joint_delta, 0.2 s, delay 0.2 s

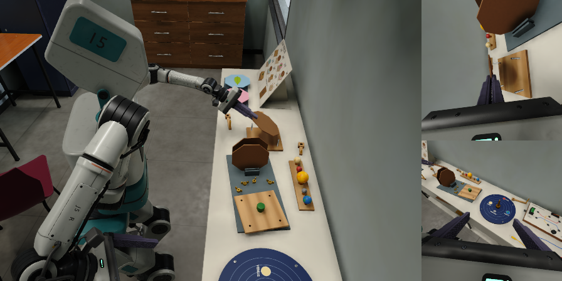R joints 158 8 67 122 55 102 -144, 184 -479 326, 73 18 -66, 21 -98 -2, 128. L joints 63 65 -68 100 -108 29 -72, 643 262 140, 76 -42 -50, -52 7 -85, 3. Torso joints 293. Base. Camera 249 -797 986, 13 74 -67, 98 -18 -1

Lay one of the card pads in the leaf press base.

L492502496496499478474497 B500500500
